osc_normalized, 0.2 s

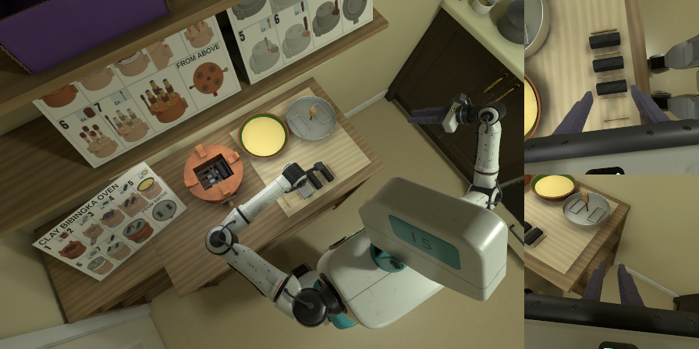R 393 -493 194, 60 28 -74, 42 -91 -1, 26. L 395 -1 85, 1 -27 -96, -100 -5 1, 79. Base. Camera 180 311 1229, 28 -16 -95, -51 -86 0

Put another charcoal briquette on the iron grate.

[0.000, 0.000, 0.000, 0.000, 0.000, 0.000, 0.59, 0.000, -0.021, -0.076, 0.000, 0.000, 0.000, -0.50, 0.000, 0.000, 0.000]
